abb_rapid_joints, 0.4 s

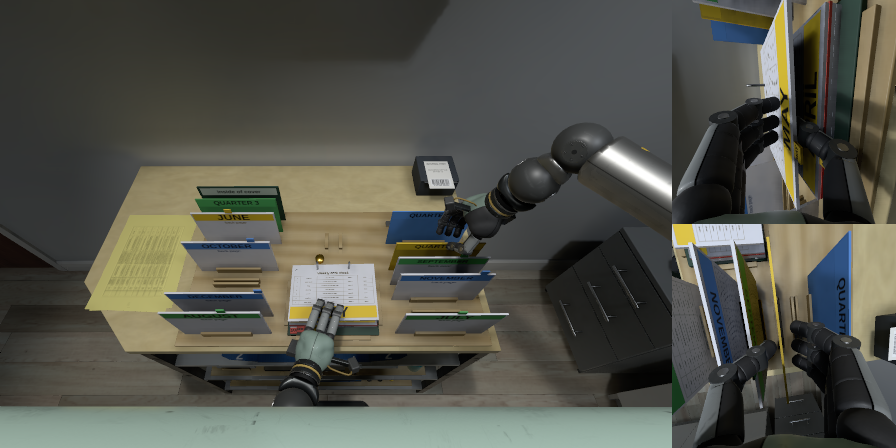R joints 52 57 -60 100 -75 -9 125, 517 -267 177, 11 29 -95, 99 -4 11, 16, tips 0 -18 145, 23 16 147, 0 16 147, -23 16 146. L joints -15 23 -64 103 48 -8 8, 379 14 70, 89 -27 -36, -34 11 -93, 9, tips 0 14 144, 23 -13 146, 0 -13 146, -23 -13 146. Torso joints 897. Base. Head 0 55. Camera 125 -2 793, 57 0 -82, 0 -100 0
T_ROB_R: MoveAbsJ [52.5,57.5,-59.9,100.3,-74.9,-9.4,125.0], vmax, fine, tool0;
T_ROB_R: g_MoveTo 16.4;
T_ROB_R: Set_thumb [0.0,-17.9,144.9];
T_ROB_R: Set_index [23.0,16.0,146.7];
T_ROB_R: Set_middle [0.0,16.1,146.8];
T_ROB_R: Set_ring [-23.0,16.1,146.4];
T_ROB_L: MoveAbsJ [-15.3,23.0,-64.1,103.0,48.0,-8.5,7.9], vmax, fine, tool0;
T_ROB_L: g_MoveTo 9.3;
T_ROB_L: Set_thumb [0.0,14.1,143.9];
T_ROB_L: Set_index [23.0,-13.5,145.9];
T_ROB_L: Set_middle [0.0,-12.8,145.7];
T_ROB_L: Set_ring [-23.0,-12.8,146.2];
Set_torso [897.2];
Set_base [0.0,0.0,0.0];
Set_head [0.0,55.0];

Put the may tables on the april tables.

T_ROB_R: MoveAbsJ [52.4,57.5,-59.9,100.5,-74.9,-9.5,125.1], vmax, fine, tool0;
T_ROB_R: g_MoveTo 16.2;
T_ROB_R: Set_thumb [0.0,-18.2,145.0];
T_ROB_R: Set_index [23.0,15.6,146.7];
T_ROB_R: Set_middle [0.0,15.7,146.8];
T_ROB_R: Set_ring [-23.0,16.6,146.6];
T_ROB_L: MoveAbsJ [-16.0,23.2,-64.1,108.4,48.2,-20.8,3.9], vmax, fine, tool0;
T_ROB_L: g_MoveTo 20.7;
T_ROB_L: Set_thumb [0.0,21.1,144.9];
T_ROB_L: Set_index [23.0,-17.5,145.8];
T_ROB_L: Set_middle [0.0,-16.8,146.7];
T_ROB_L: Set_ring [-23.0,-16.8,147.2];
Set_base [-0.1,-0.1,0.0];
